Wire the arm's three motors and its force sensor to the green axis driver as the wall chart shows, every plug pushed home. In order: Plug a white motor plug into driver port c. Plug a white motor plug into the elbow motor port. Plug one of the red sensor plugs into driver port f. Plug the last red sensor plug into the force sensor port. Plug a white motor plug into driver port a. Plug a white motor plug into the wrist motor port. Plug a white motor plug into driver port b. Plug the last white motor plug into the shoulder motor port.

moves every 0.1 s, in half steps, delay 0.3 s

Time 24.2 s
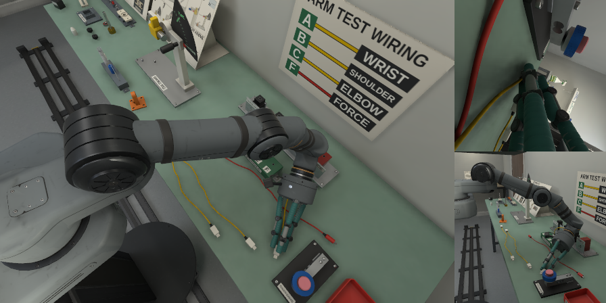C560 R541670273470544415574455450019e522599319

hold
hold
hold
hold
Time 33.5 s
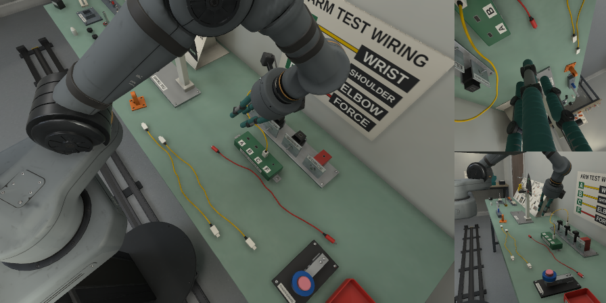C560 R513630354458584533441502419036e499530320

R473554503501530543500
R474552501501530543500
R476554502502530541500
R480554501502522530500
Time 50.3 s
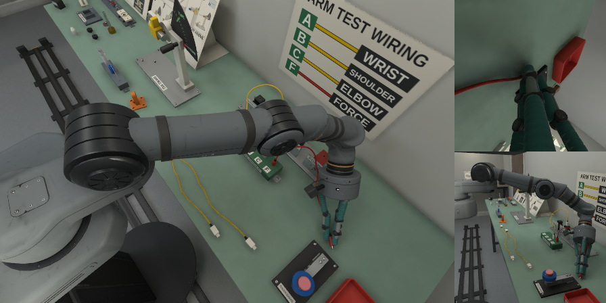C560 R579668279504571429589465470015e526588316

hold
R501494503503500499500
R501486509510502497500
R499470519521506495500
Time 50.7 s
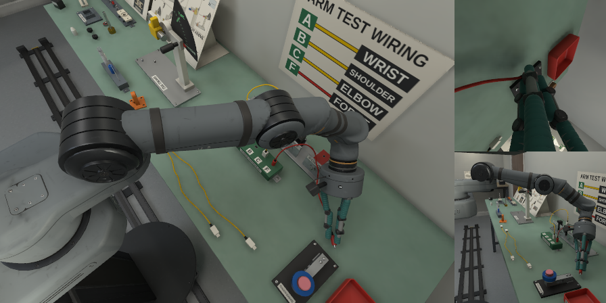C560 R578664279504571430589465470015e525584317

R497452526533508493500
R498440533541510492500
R498436535546512491500
R499438538546512491500
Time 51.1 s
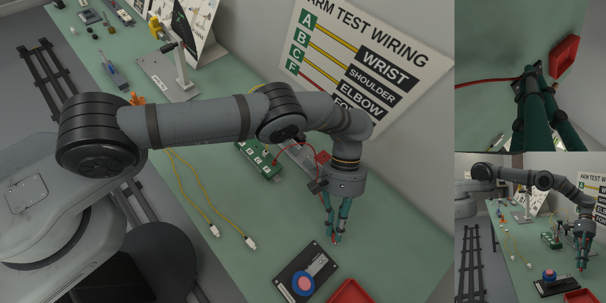C560 R579662281505576435588465466015e525577317

R498440540545512493500
R499444549545510493500
R499448555546512491500
R499454561546512491500e473460475
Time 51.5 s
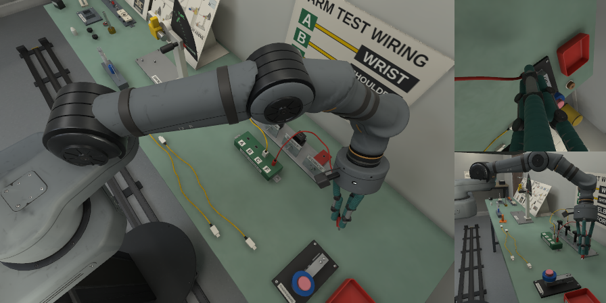C560 R578648289507592461582473449015e520556312

R499456566546510491500
R498458568548510490500
R498462568548510490500
R501482566546510491500
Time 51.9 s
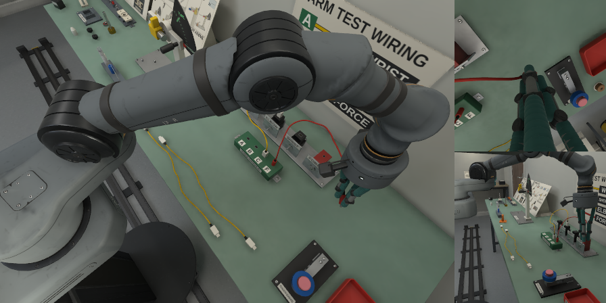C560 R578637300511599492575486436015e514543306

R500504568546510491500
R500524570548510492500
R500532570547510489500
R499536566544510491500
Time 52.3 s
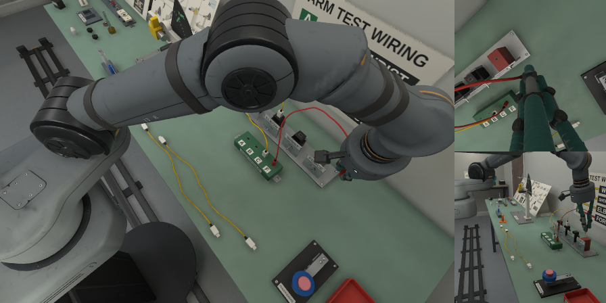C560 R578629314519595524570504428015e509538302

R500540558540510491500
R501544539526508493500
R499546519514504497500
R499532508
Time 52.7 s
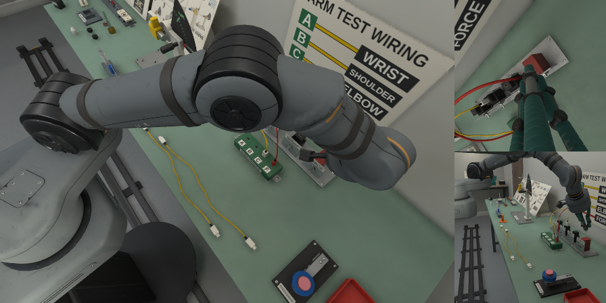C560 R578635329528581551565523427015e507545299

R501518503
hold
hold
hold
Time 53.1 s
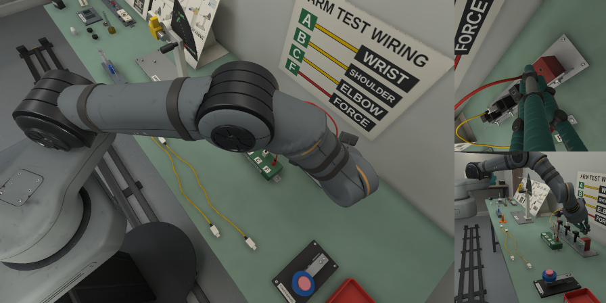C560 R578643334532573560563531428015e507554298

R499504502502500501500
R501508503
R501510503504498501500
R499512502
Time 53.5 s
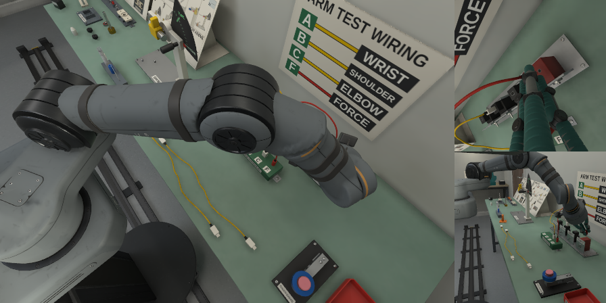C560 R578644334532573560563531428015e507555298

R500510500
R500510500
R500510500
R500510500
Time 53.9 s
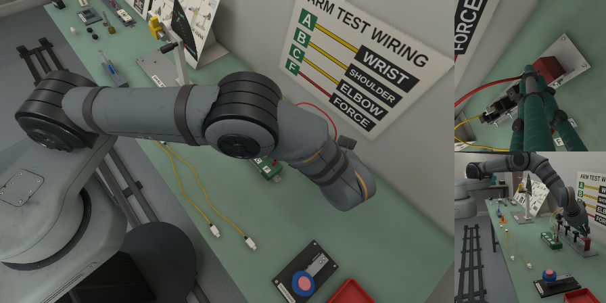C560 R578646335531572562563533430015e509557297

R500510500
R500512500
R500514500
R500516500
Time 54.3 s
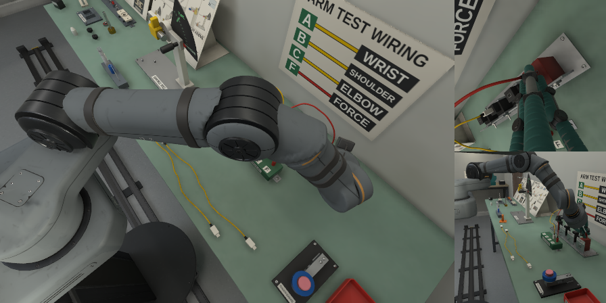C560 R578648335531572562563533430015e509558297

R500516500
hold
R500510500
R500506500
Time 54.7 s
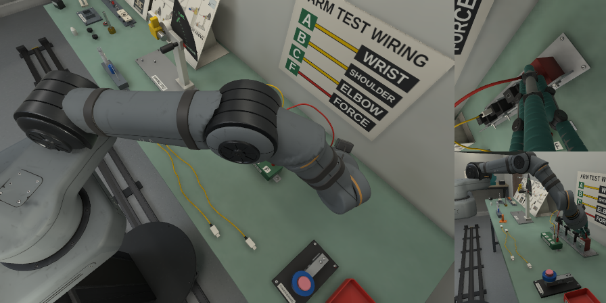C560 R578649335532572562563533430015e509560297

R500502500
hold
hold
hold
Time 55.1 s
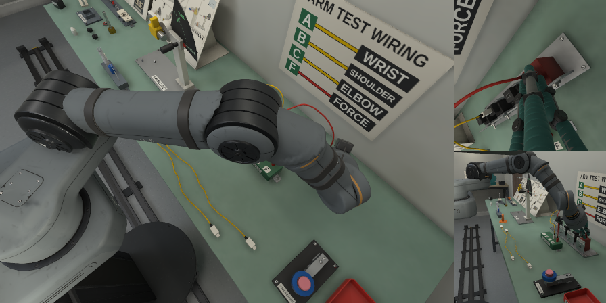C560 R578649335532572562563533430015e509560297

R500502500498500499510
R500502500498500499509
hold
hold
hold
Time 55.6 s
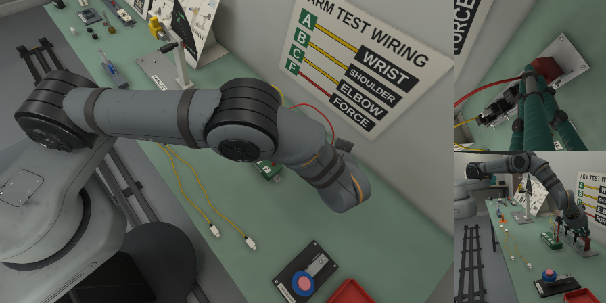C560 R578649335532572561563532430017e509559297

R501500498497500501500
R501500498493502506500
R500500500483502511500
R501498503475500516500
R501496503470500519500
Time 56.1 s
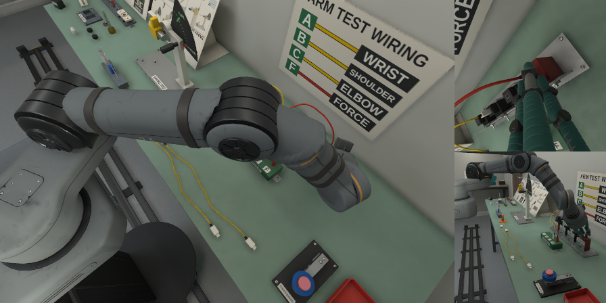C560 R578649335531573561563532429024e509559298

R503496499470502517500
R501498498479502511500
R501498498490502505500
hold
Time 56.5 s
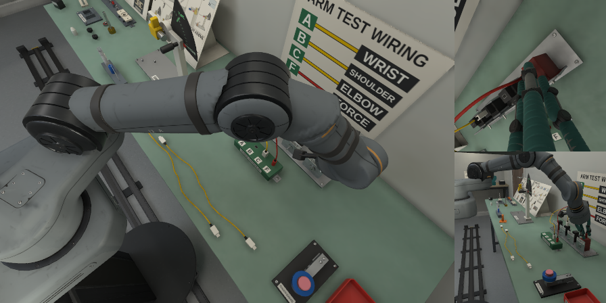C560 R578649335523585548560526424024e513553303

hold
R500500500500498500476
hold
hold
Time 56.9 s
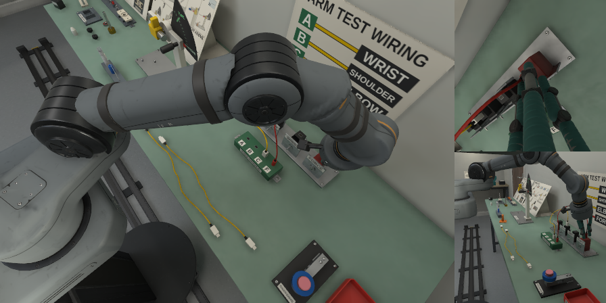C560 R578648334519590539557522421024e514550306

hold
hold
hold
hold
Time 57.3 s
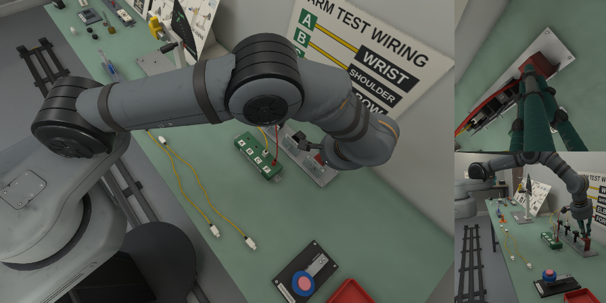C560 R578648334519590539558522422016e514550306

hold
R500502500
R500506500499500502500
R499512502
R499516502501500503500
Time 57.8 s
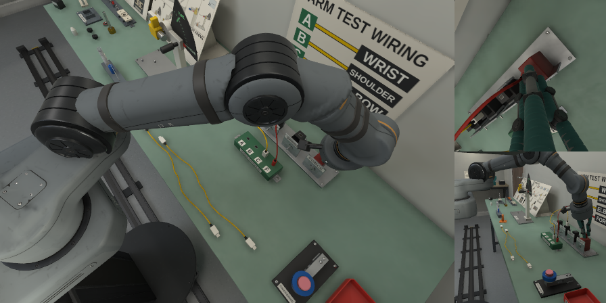C560 R578648334519590539558522422015e514550306

R499520502
R499524502
R499524502
R499518502
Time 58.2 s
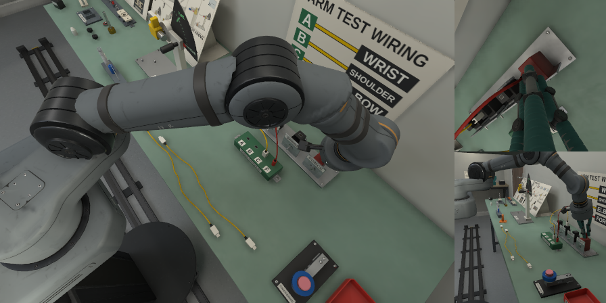C560 R579649334519590540558523422015e515551306

hold
hold
R499512502
R499508502
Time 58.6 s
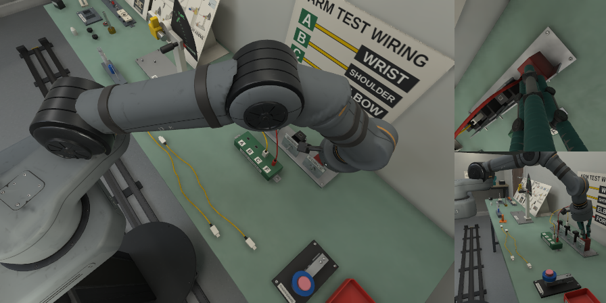C560 R578650334519589541558523422015e515552305

R499504502
R499500502
R499498502
R499496502
hold
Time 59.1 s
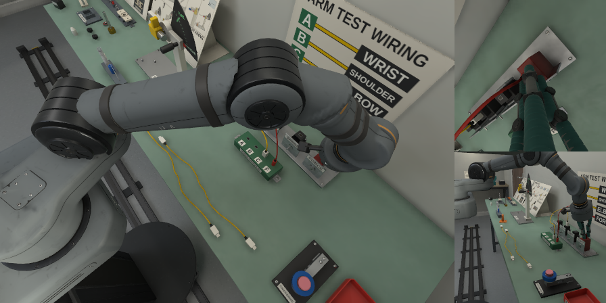C560 R578650334518590540558523422015e515552305

R499496502500500500500
hold
hold
R499496502500500500510
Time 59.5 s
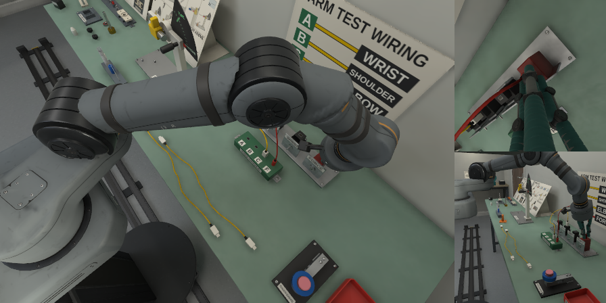C560 R578650334518590539558523422015e515551306

hold
R499496502503500499500
R499502497
hold
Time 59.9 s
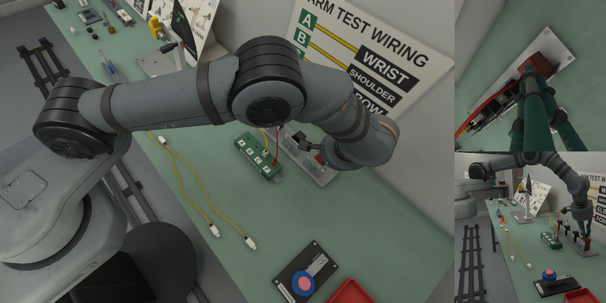C560 R578650334518591538557522421015e515551306

hold
R500498500
R499494497
R498482495
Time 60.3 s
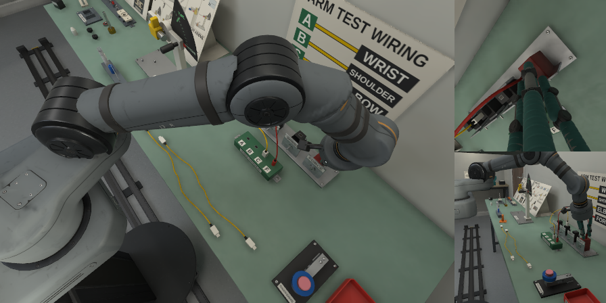C560 R578649335518590539558523422025e515551306

R496466492
R494450487
R491440484
R490428481
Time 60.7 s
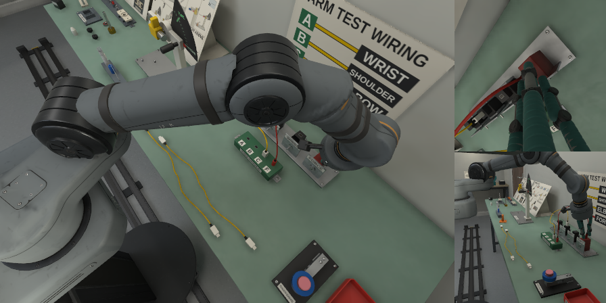C560 R578648334518590540558523421025e514550306

R489414477
R488402470499500502500
R487398467
R477406475502502505500
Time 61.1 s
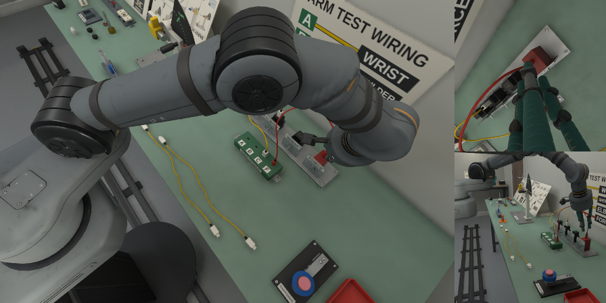C560 R577635331519590539558522421025e510541304

R460424487504510512500
R437448502509518521500
R414476519514526531500e460476504
R396494532518532539500
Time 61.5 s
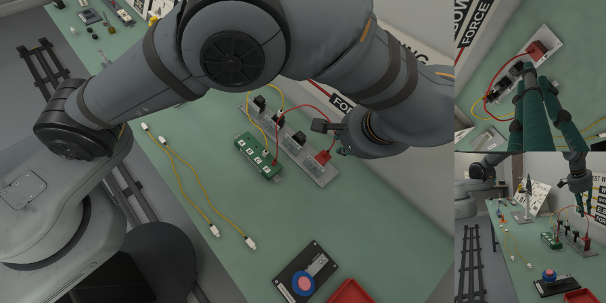C560 R574616325519590539557522421025e504528301

R391500536516536542500
R391504536514536543500
R392510533511534545500
R395520531511532547500
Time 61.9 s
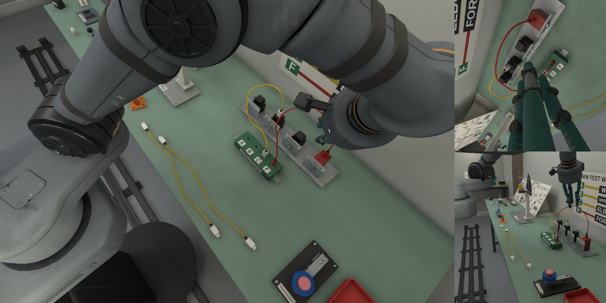C560 R556607328509589545535540415025e495521301

R397532530509532546500
R398542528507532545500
R399544526504530546500
R399544526504528546500
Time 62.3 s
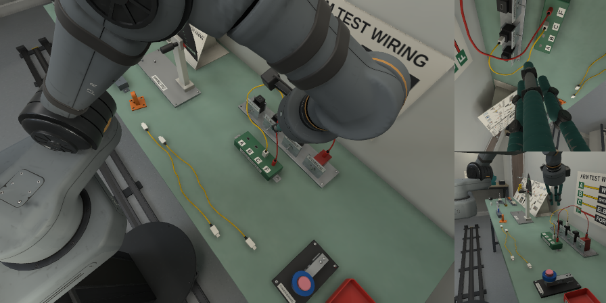C560 R534609335495585553498553415025e487517303

R400544527502528548500
R399544526500528547500
R401544525497526548500
R401546525495526547535
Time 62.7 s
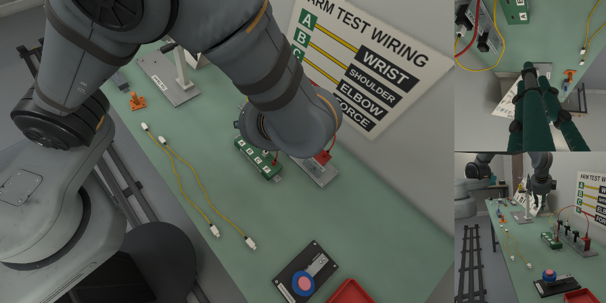C560 R512618341481578559461550422025e485519303

R405548527495524547500e518544504
R409552528493522548500
R413560528490520550500
R419566530488520549500
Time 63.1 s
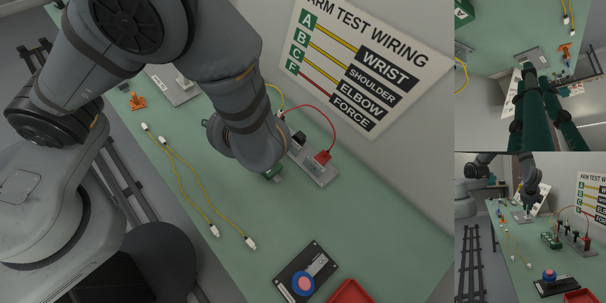C560 R490628346467569564432529433025e487524303

R423568529488520549500
R423568529486518548500
R423570529485518548500
R435568525485514541500
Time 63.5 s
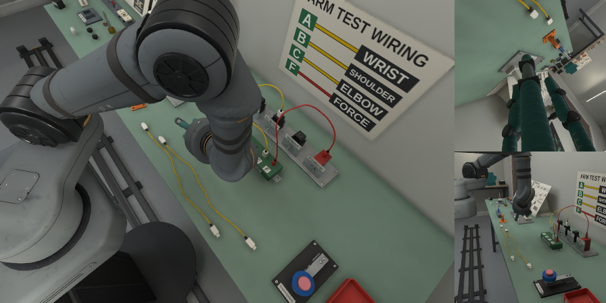C560 R473638352455560566418501443048e495539304

R453564517489510530500
R475552510494506515500
R490530503
R500514500498500499500
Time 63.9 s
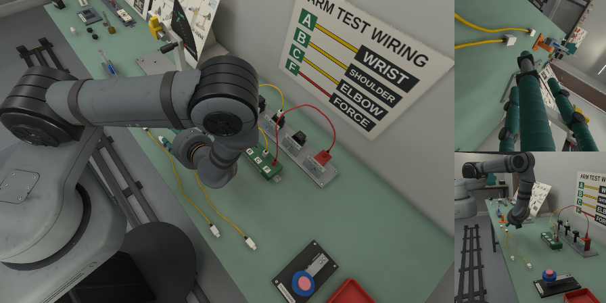C560 R455655359443546568418462457060e503562308

hold
hold
R500500500
hold
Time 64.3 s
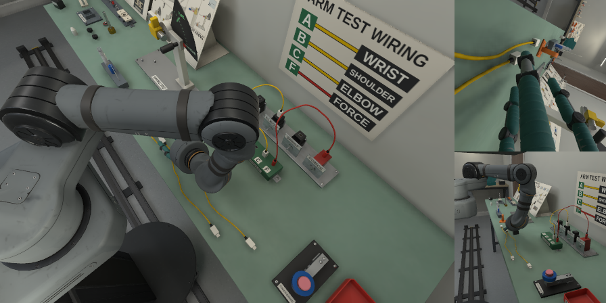C560 R452663360441543568420455460060e505572309

R498502499500500500467
R495504496
R489508494
R482518491
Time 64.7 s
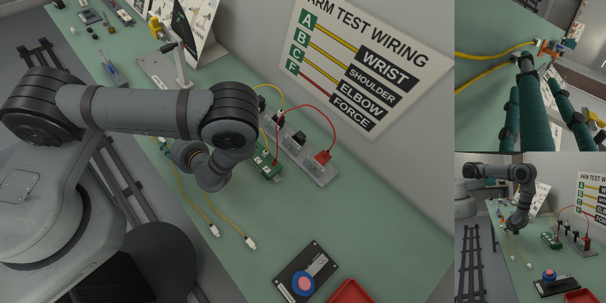C560 R452663360441544568420455460060e505572309

R480526490
R488528493
R494522498
R497514501
